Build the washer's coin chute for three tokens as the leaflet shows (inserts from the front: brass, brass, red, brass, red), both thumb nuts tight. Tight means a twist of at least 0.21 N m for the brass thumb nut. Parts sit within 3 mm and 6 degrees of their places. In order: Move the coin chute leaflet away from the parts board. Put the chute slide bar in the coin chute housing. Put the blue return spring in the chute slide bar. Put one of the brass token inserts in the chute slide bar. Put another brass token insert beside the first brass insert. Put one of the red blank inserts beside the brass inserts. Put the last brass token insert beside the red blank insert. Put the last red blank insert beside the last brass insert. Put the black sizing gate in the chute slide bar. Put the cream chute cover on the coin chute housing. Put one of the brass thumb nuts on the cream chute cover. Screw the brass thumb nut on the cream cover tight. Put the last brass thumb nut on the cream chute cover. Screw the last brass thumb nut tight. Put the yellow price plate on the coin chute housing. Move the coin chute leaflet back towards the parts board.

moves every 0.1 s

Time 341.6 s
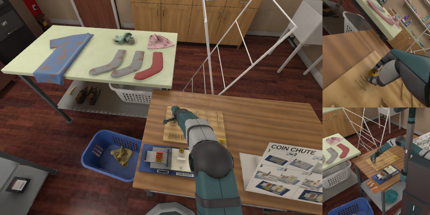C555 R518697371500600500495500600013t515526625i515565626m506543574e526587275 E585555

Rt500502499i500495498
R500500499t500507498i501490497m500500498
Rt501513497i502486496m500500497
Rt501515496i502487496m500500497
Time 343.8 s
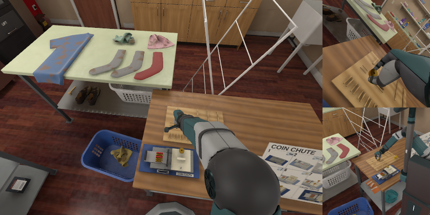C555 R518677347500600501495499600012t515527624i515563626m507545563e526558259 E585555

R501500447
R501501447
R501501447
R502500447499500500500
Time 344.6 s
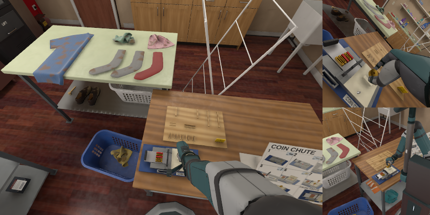C555 R520677303499600501495499600012t515527624i515563626m507545563e527542241 E585555

R501500470
R500500484
R500501494
hold
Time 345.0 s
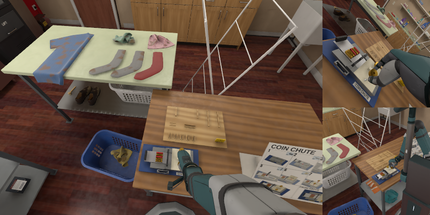C555 R520677295499600500495500600012t515527624i515563625m507545563e527541238 E585555

R500500500
R500499500500500500500
hold
hold
R499499500
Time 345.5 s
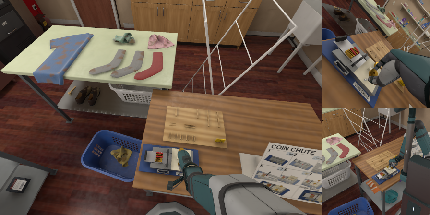C555 R520677295499600500495500600012t515527624i515563625m507545563e527540238 E585555

hold
hold
hold
R503506498
R506512496500501500500
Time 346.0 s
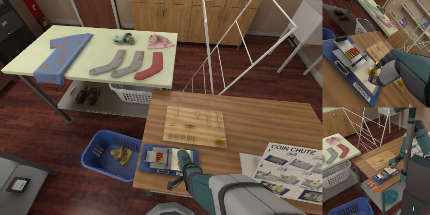C555 R520677295499600500495500600012t515527624i515563625m507545563e527541239 E585555

R505516497
R502515499
R501510499500500500500
hold
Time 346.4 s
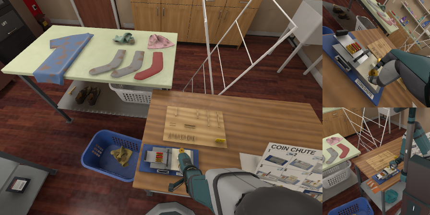C555 R521683294500600500496500600012t515527624i515563625m507545563e527545245 E585555

hold
R500499500
hold
R500501500
R500502500
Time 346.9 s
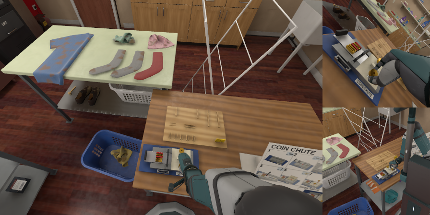C555 R521683294500600500496500600012t515527624i515563626m507545563e527545245 E585555

R500503500
R500502500
R500502500
R500502500
